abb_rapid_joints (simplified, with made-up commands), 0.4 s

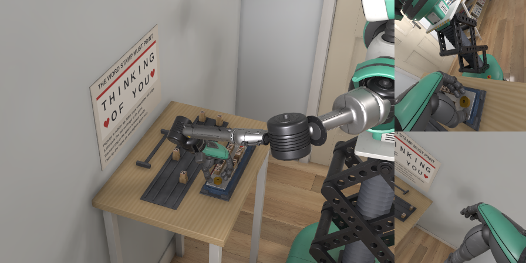R joints -2 138 41 109 118 -68 47, 442 -178 1277, 0 0 -100, 100 0 0, 96, tips 15 -12 123, 21 106 124, 4 106 125, -13 107 122, -28 104 102. L joints 99 58 -115 76 130 -92 -125, 428 337 898, -3 -1 -100, 72 70 -2, 30, tips 15 -23 124, 24 -69 125, 6 -69 125, -10 -41 61, -21 -39 55. Torso joints 279. Base. Camera 45 1426 1939, 30 -74 -60, -92 -38 0
T_ROB_R: MoveAbsJ [-2.0,137.9,40.5,109.4,117.9,-67.5,47.1], v10, fine, tool0;
T_ROB_R: g_MoveTo 96.0;
T_ROB_R: Set_thumb [15.0,-12.0,123.1];
T_ROB_R: Set_index [21.1,105.6,124.2];
T_ROB_R: Set_middle [4.0,106.3,125.3];
T_ROB_R: Set_ring [-12.5,106.7,121.6];
T_ROB_R: Set_little [-28.1,104.4,102.2];
T_ROB_L: MoveAbsJ [99.3,58.4,-115.0,75.9,129.9,-91.7,-125.1], v10, fine, tool0;
T_ROB_L: g_MoveTo 30.4;
T_ROB_L: Set_thumb [14.8,-23.4,123.9];
T_ROB_L: Set_index [24.0,-68.7,125.1];
T_ROB_L: Set_middle [6.3,-68.9,125.4];
T_ROB_L: Set_ring [-10.1,-41.4,61.3];
T_ROB_L: Set_little [-21.4,-39.2,55.1];
Set_torso [278.7];
Set_base [0.0,0.0,0.0];

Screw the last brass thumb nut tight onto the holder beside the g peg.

T_ROB_L: MoveAbsJ [98.8,79.2,-111.5,95.2,128.9,-61.0,-81.4], v300, fine, tool0;
T_ROB_L: g_MoveTo 30.1;
T_ROB_L: Set_thumb [14.8,-24.5,124.1];
T_ROB_L: Set_index [24.1,-68.4,125.2];
T_ROB_L: Set_ring [-10.1,-39.5,65.4];
T_ROB_L: Set_little [-21.4,-40.2,58.2];
Set_base [-0.1,0.0,0.0];
